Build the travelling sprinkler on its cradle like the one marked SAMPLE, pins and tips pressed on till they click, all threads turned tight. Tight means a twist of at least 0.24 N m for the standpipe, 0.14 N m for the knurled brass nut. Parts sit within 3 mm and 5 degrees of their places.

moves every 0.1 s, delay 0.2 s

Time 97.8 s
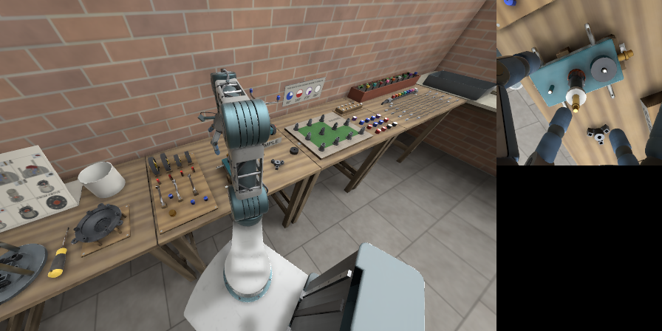C547 R480623396500600501565499576118t500431658i626500636m500569658r474500663e499553327 E446546

R452497504501480501500r519500488
R453497504501481501500r518500486
R453498504501481500500r517500486
R452499504502481500500r513500487
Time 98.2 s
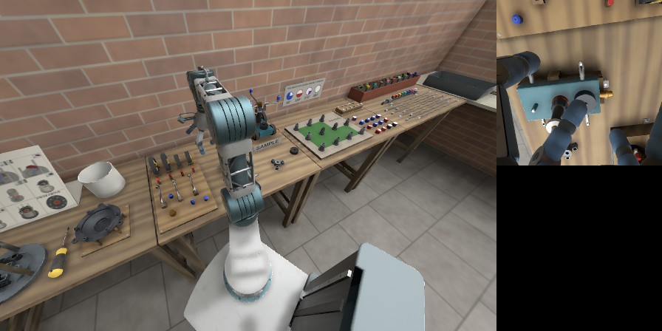C547 R458621398499600502538499592118t500431658i626500636m500569658r502500650e491554333 E446546

R452501504502481500500r509500489
R453503505502481501500r505500492
R453505506501481501500r503500493
R453508507501482500500r502500493
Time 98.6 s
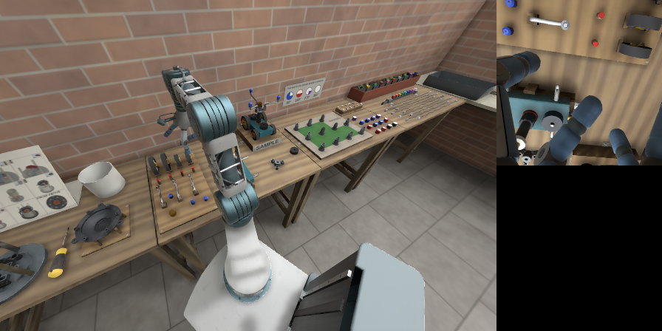C547 R440621400499600503514497599118t500431658i626500636m500569658r518500636e479557338 E446546

R452511508502483500500r502500493
R453515509502484500500r502500493
R455519510502485500500r502500493
R456524510502486500500r501500492
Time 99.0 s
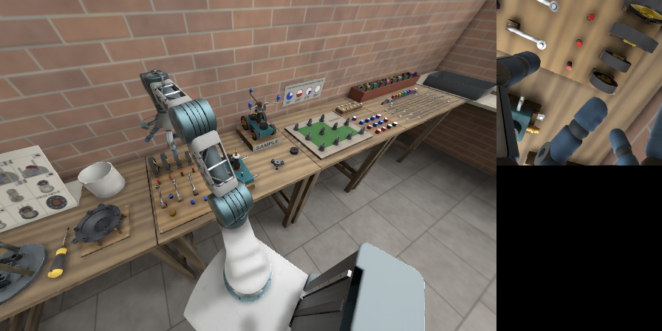C547 R417624402498600504483496599118t500431658i626500636m500569658r522500626e464563345 E446546

R457527510502486500500r501500493
R462528510502488500500r501500493
R468527509501490500500r501500492
R479521506501494500500r500500492
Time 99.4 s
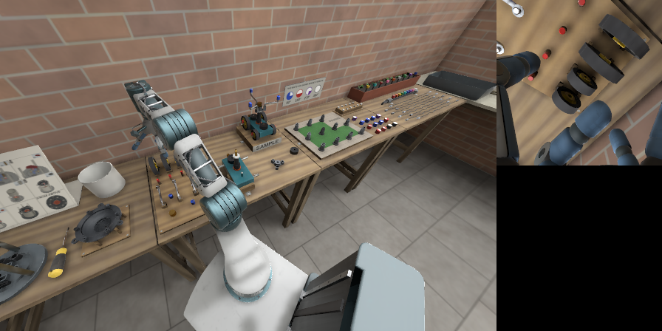C547 R398634407498600505462494592118t500431658i626500636m500568658r524500617e448574350 E446546

R490515503501497501500r500500492
R497507502501499501500r500500493
Rr499500492
R499500500r499500492
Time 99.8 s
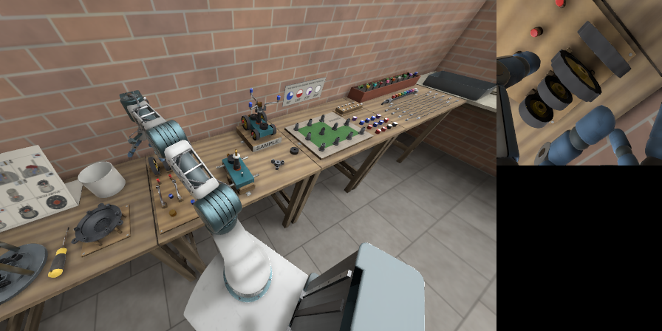C547 R388643409497600506453494588118t500431658i626500636m500568658r525500608e440583353 E446546

hold
R501500500
R500505500
R500511500
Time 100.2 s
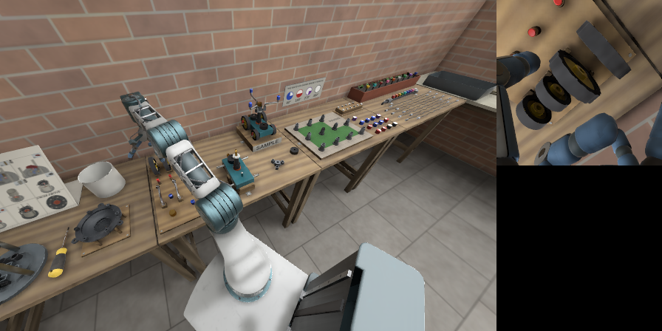C547 R388644409497600506453493588118t500431658i626500636m500568658r524500599e440583353 E446546

R500519500
R500526499500501500500
R500529499
R500527499e504506505
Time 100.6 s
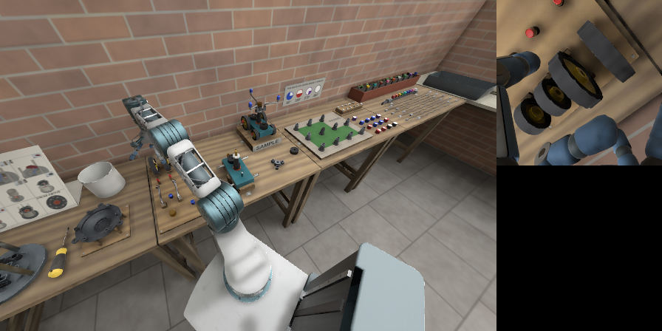C547 R388648409497600506453493588118t500431658i626500636m500568658r524500598e440583354 E446546

R500521500e503506504
R501514501
R500507500
hold
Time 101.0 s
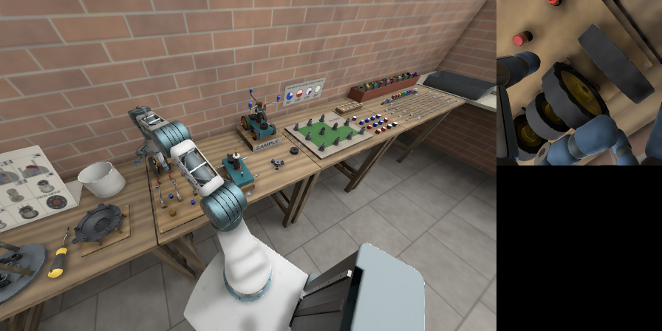C547 R388660409497600506454493588118t500431658i626500636m500568658r524500598e441585355 E446546

R500500500
hold
hold
hold
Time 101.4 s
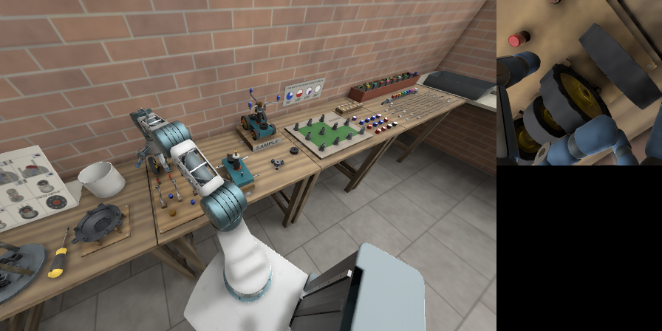C547 R388661409497600506454493588118t500431658i626500636m500568658r524500598e441585356 E446546

Rt500515500m500485500
hold
hold
hold
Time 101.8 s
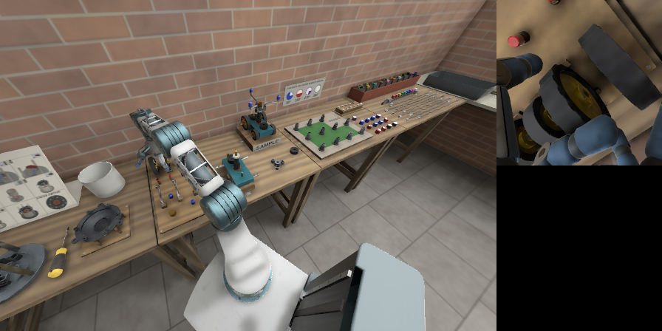C547 R388661409497600506454493588104t500439658i626500636m500562658r524500598e441585356 E446546

Rt500506499m500492499
Rt500508498m500489499
Rt500510498m500486498
Rt500511498m500483498
Rt500512498m500479497
Rt500512499m500478497
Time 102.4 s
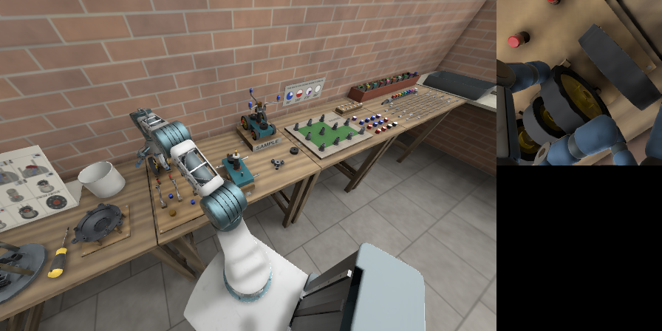C547 R388661409497600506454493588093t500446657i626500636m500557658r524500598e441585356 E446546

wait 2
R500493500
R501486499
R508475495
R517467491499500499500
R529465486498500499500
